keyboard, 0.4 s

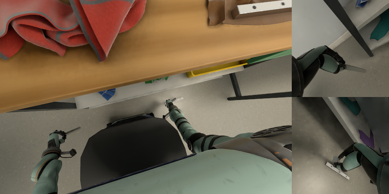R 301 900 14, 16 98 -12, -14 14 98, 4, tips 13 28 104, 14 51 105, 5 38 53. L -348 674 -153, 0 100 0, 54 0 -84, 2, tips 13 -33 103, 17 -45 104, 3 -51 106. Base. Head -15 55. Camera 1009, 14 99 8, 99 -14 0

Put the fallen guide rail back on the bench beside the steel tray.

R> x4 thumb -1 0 0 L> d1 x2 B -33 -7 0.0
